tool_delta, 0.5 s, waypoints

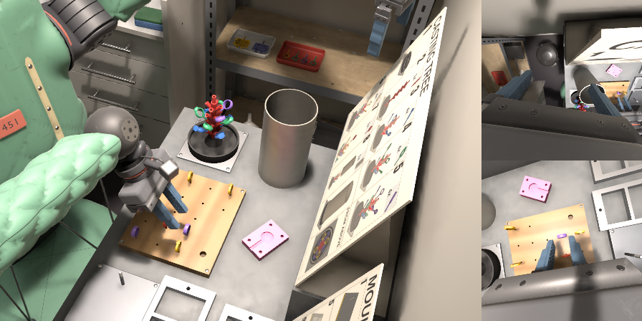R -81 828 570, 48 86 -16, -33 0 -94, 28. L 295 578 807, 0 100 0, -58 0 -81, 110. Camera 899, 3 76 65, 100 -5 0

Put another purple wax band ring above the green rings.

R500500535499500500500 L500500500500500500500
